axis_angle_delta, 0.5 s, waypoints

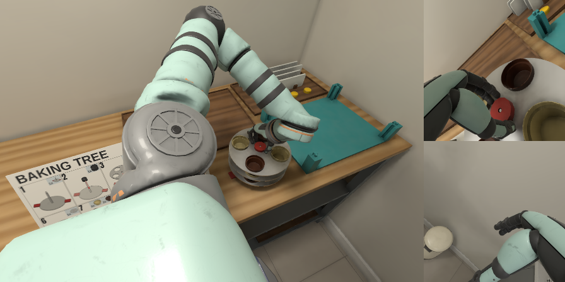R 402 -542 383, 0 0 -100, 100 0 0, 81, tips 13 -10 103, 18 89 104, 3 90 105. L 324 392 121, 1 0 -100, 17 -99 0, 40, tips 14 -12 105, 18 -65 105, 3 -65 105. Base. Head 67 48. Camera 35 72 613, 24 61 -75, 92 -39 -2

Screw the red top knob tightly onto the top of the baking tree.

right position: 0.0 0.0 0.0; rotation: -0.63 0.78 0.00 0.1; thumb: 0.0 0.0 0.0
left position: 0.0 0.0 0.9; rotation: 0.00 0.00 1.00 34.2; gripper: 4.1; thumb: -0.1 0.0 0.0; index: 0.0 0.0 0.0; middle: 0.0 -0.1 0.0
base: 0.0 0.0 0.0
